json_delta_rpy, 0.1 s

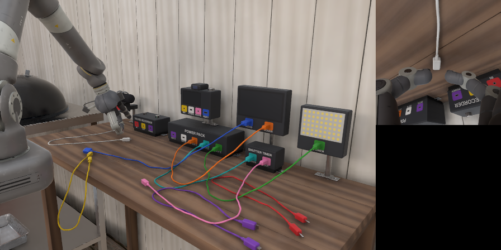R 582 264 44, 33 -16 -93, 62 78 8, 20, tips 0 -22 157, 30 123 158, 0 21 160, -30 125 157. Base. Camera -116 -783 392, 70 67 -25, 69 -72 0

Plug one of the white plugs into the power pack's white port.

{"arm": {"position": {"x": -0.1, "y": 0.0, "z": -8.1}}}
